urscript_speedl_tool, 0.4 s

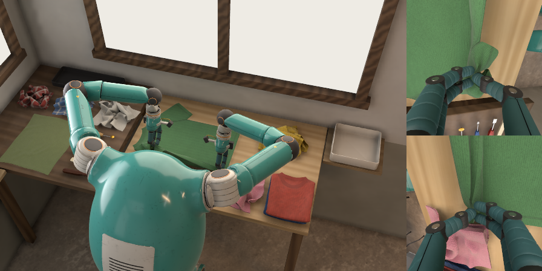R 34 1608 1239, -11 94 -31, 28 33 90, 0, tips 0 -5 142, 12 7 145, -12 7 145. L -245 1552 1326, -7 98 -20, -26 -21 -94, 0, tips 0 5 142, 12 -7 145, -12 -8 145. Base. Camera 2407, -2 75 66, 100 2 0

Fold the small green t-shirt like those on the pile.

speedl(in_tool([0.001, -0.009, 0.016, -0.05, 0.00, 0.00]), a=5) # right
rq_move(255) # right
set_thumb([0.000, 0.000, 0.000]) # right
set_index([0.000, 0.000, 0.000]) # right
set_middle([0.000, 0.000, 0.000]) # right
speedl(in_tool([0.001, 0.026, 0.020, 0.08, 0.00, -0.09]), a=5) # left
rq_move(255) # left
set_thumb([0.000, 0.000, 0.000]) # left
set_index([0.000, 0.000, 0.000]) # left
set_middle([0.000, 0.000, 0.000]) # left
set_base([0.000, 0.000, 0.000])
